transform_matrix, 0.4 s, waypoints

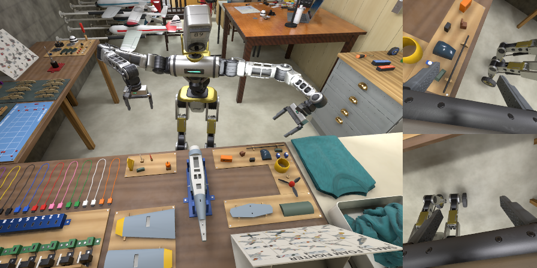R 360 -270 186, 0 0 -100, 17 -98 0, 110. L 403 484 138, 12 -64 -76, -93 -34 14, 110. Base. Camera 1167 123 851, -69 -5 -72, -8 100 0
right matrix: 0.985 0.173 0.001 0.360 0.173 -0.985 -0.003 -0.270 0.000 0.003 -1.000 0.186; gripper: 0.110
left matrix: 0.348 -0.930 0.122 0.403 -0.688 -0.341 -0.641 0.484 0.637 0.139 -0.758 0.138; gripper: 0.110
base: 0.000 0.000 0.000

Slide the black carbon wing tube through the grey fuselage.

right matrix: 0.985 0.173 0.001 0.360 0.173 -0.985 -0.003 -0.270 0.001 0.003 -1.000 0.187
left matrix: 0.167 -0.981 0.100 0.426 -0.814 -0.194 -0.547 0.497 0.556 0.010 -0.831 0.141
